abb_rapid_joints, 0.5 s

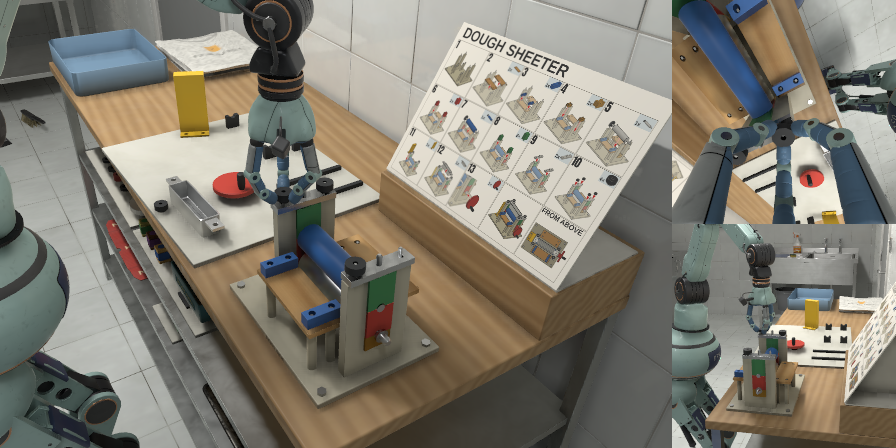R joints 40 16 98 5 61 -164, 363 -305 206, -1 0 -100, -52 85 1, 21, tips 0 -18 147, 15 9 147, -17 10 146. Torso joints 280. Base. Camera 13 -978 660, 46 69 -56, 84 -54 2
MoveAbsJ [40.3,16.4,97.8,5.5,60.5,-164.1], vmax, fine, tool0;
g_MoveTo 20.8;
Set_thumb [0.0,-18.0,146.5];
Set_index [15.4,9.0,146.5];
Set_middle [-17.0,9.5,146.3];
Set_torso [280.1];
Set_base [0.0,0.0,0.0];

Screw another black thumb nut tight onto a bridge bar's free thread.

MoveAbsJ [40.4,16.6,97.6,5.7,60.5,-133.5], vmax, fine, tool0;
g_MoveTo 5.2;
Set_thumb [0.0,-1.9,138.0];
Set_index [-2.9,-4.4,134.5];
Set_middle [1.6,-1.6,135.1];
